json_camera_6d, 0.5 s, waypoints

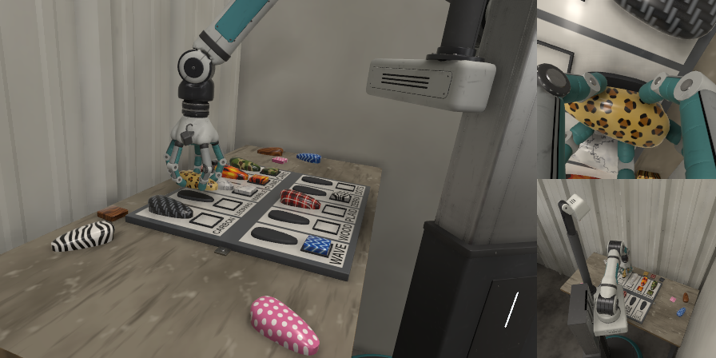R -177 0 833, -10 95 31, -60 -30 74, 63, tips 0 -43 146, 31 -10 144, 25 35 146, -20 26 143, -41 -12 146. Base. Camera 330, 9 -95 -31
{"arm": {"position": [-0.177, 0.000, 0.833], "rotation": [-0.794, 0.115, -0.597, -0.600, -0.303, 0.740], "gripper": 0.063, "thumb": [0.000, -0.043, 0.146], "index": [0.031, -0.010, 0.144], "middle": [0.025, 0.035, 0.146], "ring": [-0.020, 0.026, 0.143], "little": [-0.041, -0.012, 0.146]}, "base": [0.000, 0.000, 0.000]}

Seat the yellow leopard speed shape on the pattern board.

{"arm": {"position": [-0.180, 0.016, 0.832], "rotation": [-0.813, 0.097, -0.575, -0.574, -0.308, 0.759], "gripper": 0.048, "thumb": [0.000, -0.033, 0.144], "index": [0.028, -0.008, 0.143], "middle": [0.016, 0.023, 0.142], "ring": [-0.018, 0.024, 0.142], "little": [-0.026, -0.013, 0.142]}, "base": [0.000, 0.000, 0.000]}
